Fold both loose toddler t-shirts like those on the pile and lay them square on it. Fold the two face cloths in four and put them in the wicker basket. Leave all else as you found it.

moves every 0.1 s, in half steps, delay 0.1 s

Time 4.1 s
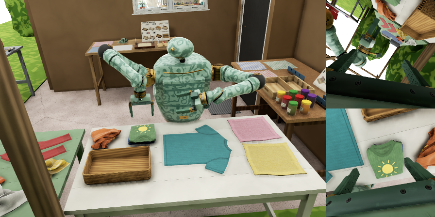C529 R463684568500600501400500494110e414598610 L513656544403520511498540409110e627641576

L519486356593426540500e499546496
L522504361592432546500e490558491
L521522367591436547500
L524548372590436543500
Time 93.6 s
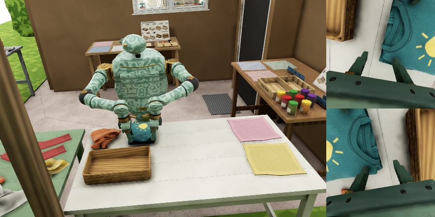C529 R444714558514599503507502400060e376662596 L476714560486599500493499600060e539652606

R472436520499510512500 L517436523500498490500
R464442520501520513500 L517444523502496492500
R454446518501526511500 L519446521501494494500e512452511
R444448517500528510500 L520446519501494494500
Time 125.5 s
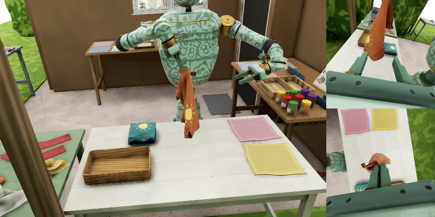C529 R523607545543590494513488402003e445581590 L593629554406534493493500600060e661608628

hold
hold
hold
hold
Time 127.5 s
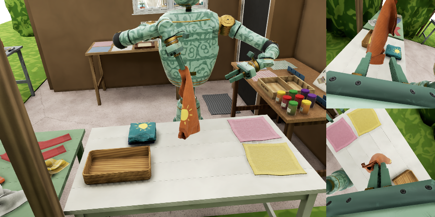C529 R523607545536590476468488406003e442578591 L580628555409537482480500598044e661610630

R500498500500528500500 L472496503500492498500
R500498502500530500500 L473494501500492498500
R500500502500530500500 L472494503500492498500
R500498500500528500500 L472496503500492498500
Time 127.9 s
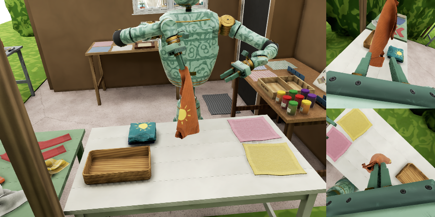C529 R523607545529590468447488416004e443575591 L574627556411539477474500597044e661610629

R500498500500528500500 L474496504500490498500
R500498502500528500500 L474496504500492498500
R501498502500530500500 L472496503500492498500
R501498502500530500500 L472496503500492498500
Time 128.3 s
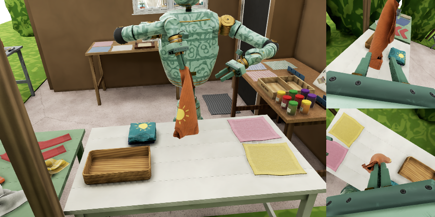C529 R523607545522590463431488429004e444571591 L568626556413540471468500595044e661609628

R500498500500528500500 L472496503500492498500
R500500500500528500500 L472496503500492498500
R500498502500528498500 L475496502500492498500
R500498502500522498500 L481496501499494498500e499488489
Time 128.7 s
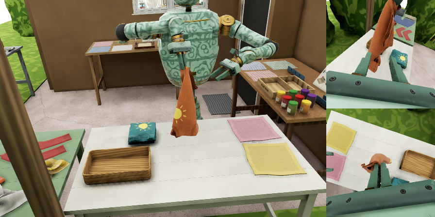C529 R523607544513590459417488446004e447567590 L562626557416542466462500593044e660608626

R500498502500516500500 L485496502498496500500
L493498502500498500500
hold
L500498502
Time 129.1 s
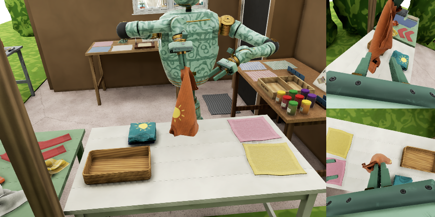C529 R523607545509590458412488454004e449565590 L559625557417542464460500592044e659606624

hold
hold
hold
hold
hold
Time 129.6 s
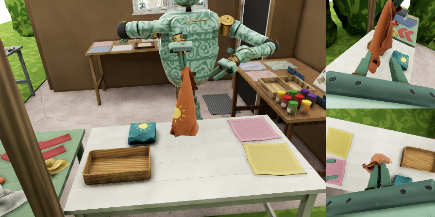C529 R523607545509590458412488454004e449565590 L559625557417542464460500592044e659606624

hold
L494502492500506500500
L485504486500516500500
L476508480500524500500
L472510479500528500500
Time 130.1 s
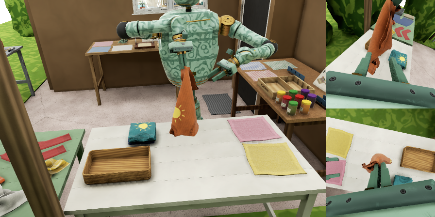C529 R523607545509590458412488454004e449565590 L557626555414542471468500595044e657607622

R500500500 L469510482500530502500
L467510485500530502500
L465510491500526502500
L464512495500522500500
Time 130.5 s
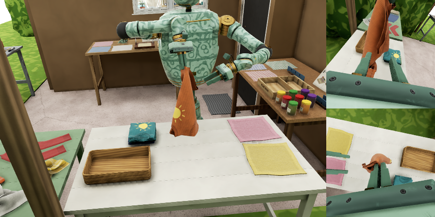C529 R523607545509590458412488454004e449565589 L550628551409541491490500599044e646612613

L462514497500514500500
L461514499500508500500
L460516502500506500500
L460518504500506500500
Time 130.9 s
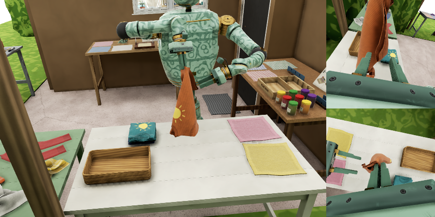C529 R523607544509590458412488454004e449565589 L542632550409540500500500600044e637614608

L468516504500504498500
L479510503
L489504503500502500500
hold
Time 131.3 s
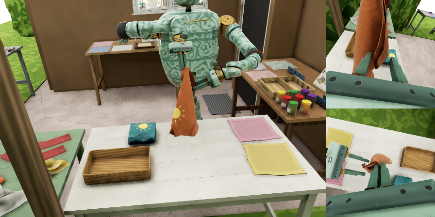C529 R523607544509590458412488454004e449565589 L535635551409541503503500600044e631615605

hold
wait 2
L500498500498500500460
L500498500498500500460
L500498500500500500464
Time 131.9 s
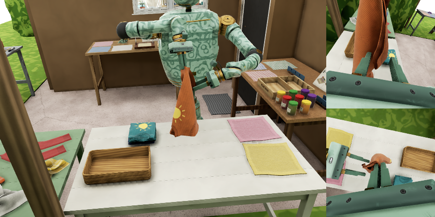C529 R523607545509590458412488454004e449565589 L535635551409541503504500600037e630615605

L500500502
hold
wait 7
L502498500
hold
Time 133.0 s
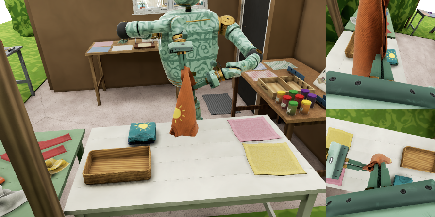C529 R523607545509590458412488454004e449565589 L535635551409541503504500600003e630616605

hold
hold
R498500501500492500500 L512494501499498498500e516488502
R496500501502484499500 L524488502499496496500
R496502501505476497500 L534482502500494492500
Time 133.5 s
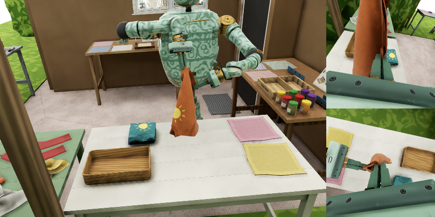C529 R523607545510590458413488452004e449566590 L536634551409542503503500600003e632614605

R496504501505470497500 L539476501499494489500
R498506501503468497500 L539472499497494489500
R498508501503468497500 L535470500499494489500
R498508501503468497500 L531468499499494489500
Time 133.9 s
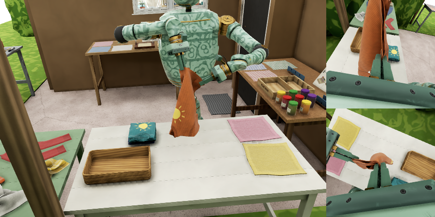C529 R522608545521591465425492434004e445570591 L545630551412548498498502600003e639609607

R498508500503470495500 L529466499499494487500
R500512500502470490500 L527462499500496484500
R500514502499470487500 L525458498503498480500
R500516502498470485500 L523454498505498479500
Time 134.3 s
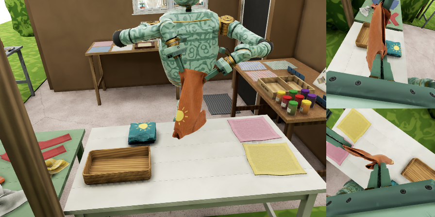C529 R522610544532591473442497418003e442577592 L551622550418556494494503600003e644601607

R501518502498470485500 L521452497503498480500
R503518503500472485500 L517452496503500480500
R505518503500472485500 L515452498503500480500
R505518503496472484500 L509454498503498480500
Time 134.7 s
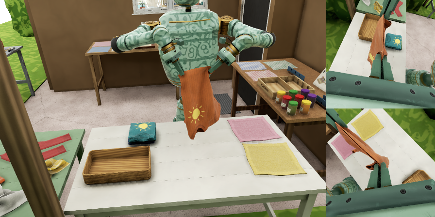C529 R523614545547586481462501408003e438585594 L556612549427569495494501600003e644589604

R507518504494472482500 L500460500503498480500
R512518503495474480500 L496460499502500482500
R516518502493476480500 L492462498500500484500
R524518504493476480500 L490462498500500484500
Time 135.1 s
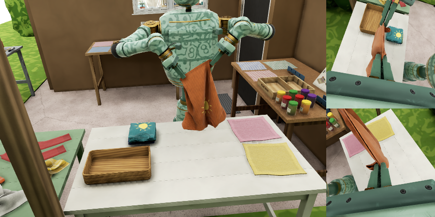C529 R525618545561578490482502402003e437593596 L557603549438579496493500600003e639578601

R525516506492476482500 L488464499500500484500
R521514505494480484500 L485470500501500486500
R514510503497488489500 L490482500500500490500
L494490500
